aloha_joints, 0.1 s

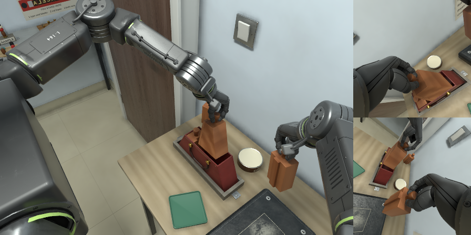R joints 102 48 -105 87 109 -56 -32, 583 -201 1059, 4 -15 -99, 44 89 -12, 10, tips 12 29 104, 19 51 105, 6 51 104, -9 36 47, -19 35 42. L joints 105 20 -111 97 71 -65 84, 553 16 1026, -12 -3 -99, -99 0 12, 9, tips 13 -30 104, 20 -50 104, 5 -52 105, -8 -35 47, -18 -34 43. Torso joints 770. Base. Camera 170 -336 1550, 40 58 -71, 81 -59 -3
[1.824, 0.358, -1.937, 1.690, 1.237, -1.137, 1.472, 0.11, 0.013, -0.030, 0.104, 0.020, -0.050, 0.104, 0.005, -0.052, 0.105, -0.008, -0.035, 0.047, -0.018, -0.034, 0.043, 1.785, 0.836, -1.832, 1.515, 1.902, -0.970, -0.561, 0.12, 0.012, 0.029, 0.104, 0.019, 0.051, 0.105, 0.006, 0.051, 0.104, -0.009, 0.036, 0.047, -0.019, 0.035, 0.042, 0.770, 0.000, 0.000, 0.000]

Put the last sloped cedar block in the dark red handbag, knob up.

[1.819, 0.351, -1.945, 1.687, 1.230, -1.135, 1.447, 0.00, 0.012, -0.039, 0.101, 0.019, -0.046, 0.103, 0.005, -0.046, 0.102, -0.008, -0.035, 0.047, -0.018, -0.035, 0.042, 1.786, 0.836, -1.832, 1.517, 1.902, -0.970, -0.560, 0.00, 0.012, 0.037, 0.101, 0.019, 0.046, 0.103, 0.005, 0.046, 0.102, -0.009, 0.036, 0.046, -0.018, 0.035, 0.042, 0.770, 0.000, 0.000, 0.000]
